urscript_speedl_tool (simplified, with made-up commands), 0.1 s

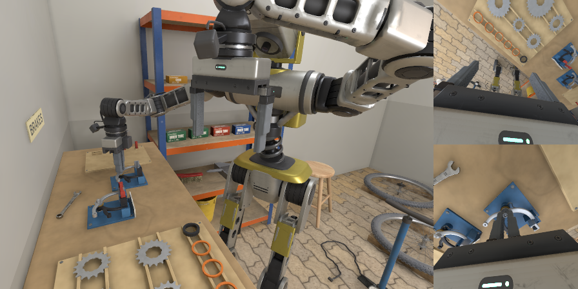R -321 363 734, 0 100 0, 5 0 100, 9. L 20 116 367, 0 100 0, -81 0 59, 110. Base. Camera 1283, 1 34 94, 100 -4 0

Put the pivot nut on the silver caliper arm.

right: speedl(in_tool([0.002, -0.008, 0.000, 0.00, 0.02, 2.06]), a=5)
right: rq_move(254)
left: speedl(in_tool([0.000, 0.000, 0.000, 0.00, 0.00, 0.00]), a=5)
left: rq_move(0)
set_base([0.000, 0.000, 0.00])
